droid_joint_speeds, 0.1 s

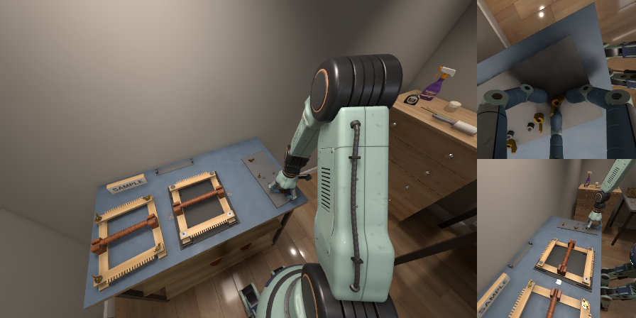R joints 27 31 123 11 19 -164, 337 -188 12, 0 0 -100, -59 81 0, 32, tips 0 -24 133, 21 12 133, -21 12 133. Torso joints 281. Base. Camera 44 177 710, 61 -28 -74, -42 -91 0

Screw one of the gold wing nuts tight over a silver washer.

[0.00, 0.00, 0.00, 0.00, 0.00, 0.00, 0.85, 0.000, 0.000, 0.000, 0.000, 0.000, 0.000, 0.000, 0.000, 0.000, 0.000, 0.000, 0.000, 0.00]
